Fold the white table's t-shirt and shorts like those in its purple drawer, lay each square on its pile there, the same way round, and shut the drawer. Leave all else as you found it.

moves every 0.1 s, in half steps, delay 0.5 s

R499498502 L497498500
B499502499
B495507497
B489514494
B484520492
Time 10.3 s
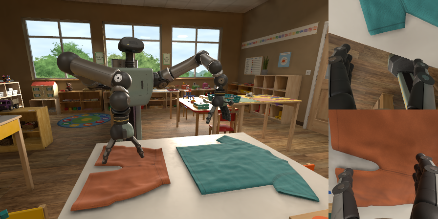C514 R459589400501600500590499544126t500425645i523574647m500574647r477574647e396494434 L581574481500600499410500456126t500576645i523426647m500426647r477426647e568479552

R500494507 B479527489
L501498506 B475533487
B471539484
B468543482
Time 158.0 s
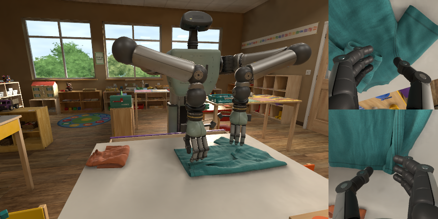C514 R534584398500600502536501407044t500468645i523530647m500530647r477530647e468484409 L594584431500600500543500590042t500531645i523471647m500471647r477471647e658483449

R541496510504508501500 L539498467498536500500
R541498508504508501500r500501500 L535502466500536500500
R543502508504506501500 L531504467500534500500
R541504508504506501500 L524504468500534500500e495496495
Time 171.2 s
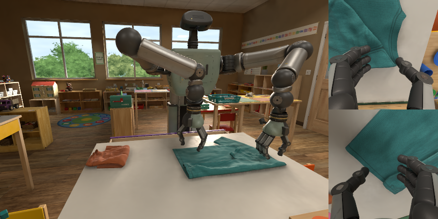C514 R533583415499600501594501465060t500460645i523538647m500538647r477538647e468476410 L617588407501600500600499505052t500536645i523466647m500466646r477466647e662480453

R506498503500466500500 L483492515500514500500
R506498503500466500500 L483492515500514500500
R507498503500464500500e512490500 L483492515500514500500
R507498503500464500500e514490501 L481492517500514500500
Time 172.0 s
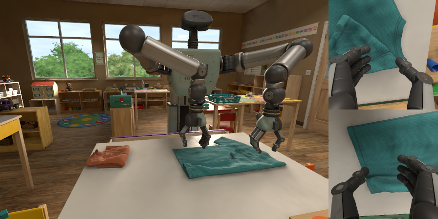C514 R536582416499600500598501522060t500460645i523538647m500538647r477538647e473473410 L611584412500600500599500486052t500536645i523466647m500466646r477466647e661478453

R508500501500466500500 L480496519500514500500
R510500502500464500500 L480496519500516500500
R507500503502464500500 L480498519500516500500
R507500503502464500500 L482498519500514500500
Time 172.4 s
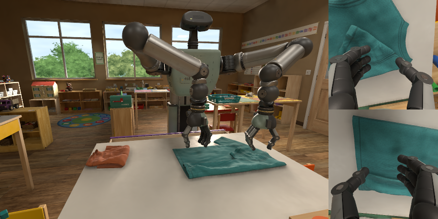C514 R538582416499600500588501548060t500460645i523538647m500538647r477538647e476472410 L606583415501600500597499475052t500536645i523466647m500466646r477466647e659476452

R507500503500464498500 L483498517500514500500
R507500503500464498500 L483498517500514500500
R506500503500464500500e514492501 L484498517500514500500
R507500503500464500500 L484500517500514500500
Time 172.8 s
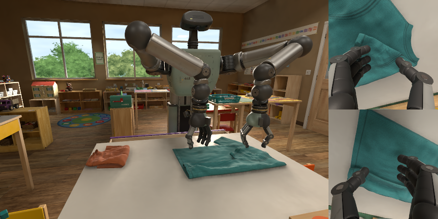C514 R540582416499600500574501567060t500460645i523538647m500538647r477538647e478471410 L603582418501600500594499466052t500536645i523466647m500466646r477466647e658475451

R507500503500464500500 L484500517500514500500
R506500503500466500500 L484500517500514500500
R506500501500466500500 L487500516500514500500
R508500501500464500500 L487500516500514500500
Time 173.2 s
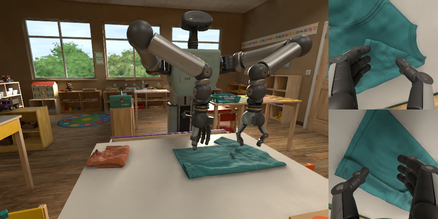C514 R541583417500600500550500587060t500460645i523538647m500538647r477538647e480470410 L599582422501600499589499455052t500536645i523466647m500466646r477466647e657475450

R509500504500464500500 L487500516500514500500
R507500503500464500500e516492503 L486502518500514500500
R506500503500464500500e514490503 L486502518500514500500
R506500503500464500500 L489502516500514500500
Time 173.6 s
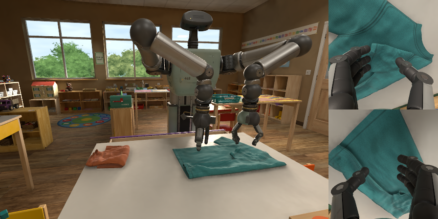C514 R543583417500600500528500596060t500460645i523538647m500538647r477538647e482469410 L596583425501600499584499446052t500536645i523466647m500466646r477466647e655475448

R507500503500468500500 L489500514500514500500
R504500503500480500500 L492500511
hold
hold
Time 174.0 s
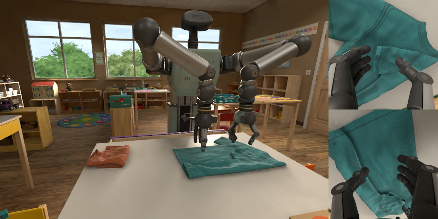C514 R545583417500600500497500600060t500460645i523538647m500538647r477538647e486467410 L593583429501600499577499437052t500536645i523466647m500466646r477466647e654475447

hold
B496500500
L500498502500502500500 B484500500
R499498504 L499498504 B468500500
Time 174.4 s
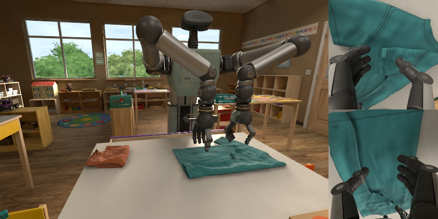C514 R546584417500600500482500598060t500460645i523538647m500538647r477538647e487467410 L592584431501600499573499432052t500536645i523466647m500466646r477466647e653475446

B455500500
B449500500
B449500500
B456499499
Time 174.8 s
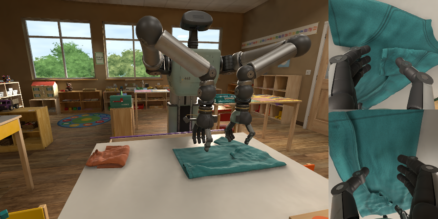C514 R546584419500600500482500598060t500460645i523538647m500538647r477538647e486467413 L591584432501600500573500432052t500536645i523466647m500466646r477466647e652475449

B470499499
B488500500
hold
hold
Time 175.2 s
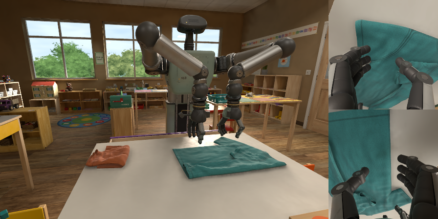C514 R542583442500600499482501598060t500460645i523538647m500538647r477538647e483467433 L587583455501600499573499431052t500536645i523466647m500466646r477466647e648475470

hold
hold
hold
hold
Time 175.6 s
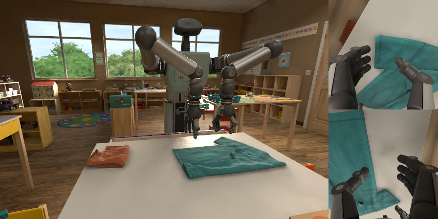C514 R540583448500600500482500598060t500460645i523538647m500538647r477538647e481467441 L585584462501600499573499431052t500536645i523466647m500466646r477466647e647475477

hold
hold
hold
L493510503
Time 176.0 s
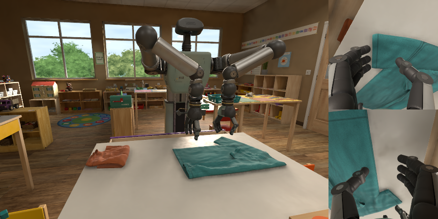C514 R540583448500600500482500598060t500460645i523538647m500538647r477538647e481467441 L585583462501600499573499431052t500536645i523466647m500466646r477466647e647475477

L489522502500502500500
L487526502
L489526502500502500500
L494524501
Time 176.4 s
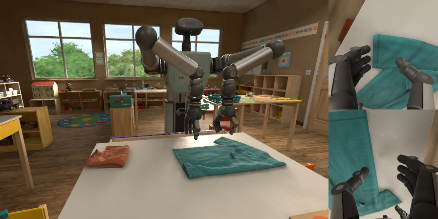C514 R540584448500600500482500598060t500460645i523538647m500538647r477538647e481467441 L586584461501600500573499431052t500536645i523466647m500466646r477466647e647475477

L496522501
L498520502
L498518502
hold
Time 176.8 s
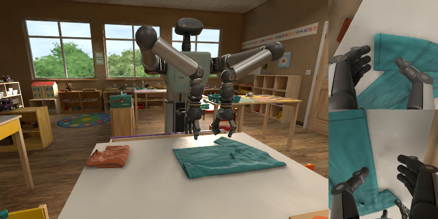C514 R540584448500600500482500598060t500460645i523538647m500538647r477538647e481467441 L583589461501600500572500430052t500536645i523466647m500466646r477466647e644479474

hold
L500498502
hold
hold
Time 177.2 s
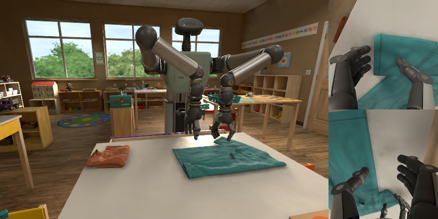C514 R540584448500600500482500598060t500460645i523538647m500538647r477538647e481467441 L583594461501600500572500430052t500536645i523466647m500466646r477466647e643483473

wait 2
L500502502
hold
L500504502
hold
L498502502
L498504502
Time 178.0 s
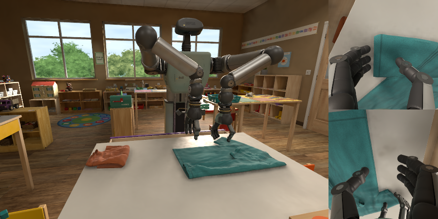C514 R540584448500600500482500598060t500460645i523538647m500538647r477538647e481467441 L583594461500600500572500430052t500536645i523466647m500466646r477466647e643483473

L500502502
hold
hold
L500502502
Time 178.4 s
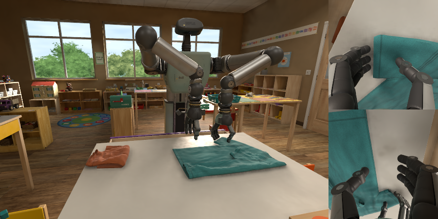C514 R540584448500600500482500598060t500460645i523538647m500538647r477538647e481467441 L583595461500600500572499430052t500536645i523466647m500466646r477466647e643484473

hold
Lr500501500
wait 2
L500504500t500498500i500503500m500503501r500503500
L502502498t500496499i500502499m500501500r500502499
L505502497t500492499i500504500m500503500r500504500
L505502497t500488498i500506499m500506499r500506499
L505502497
L504502499t500488497i500507499m500507499r500507499
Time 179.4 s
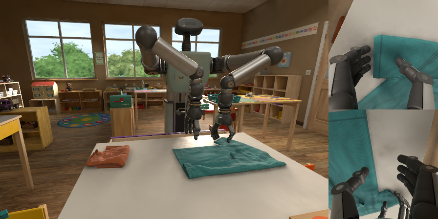C514 R540584448500600500482500598060t500460645i523538647m500538647r477538647e481467441 L583595461501600499572499430051t500535645i523466647m500466646r477466647e643484473

L504502499t500490498i500506499m500506499r500507499
L505502497t500492498i500506499m500506499r500507499
L505502497t500493499i500506500m500506500r500506500
L505502497i500505500m500505500r500505500
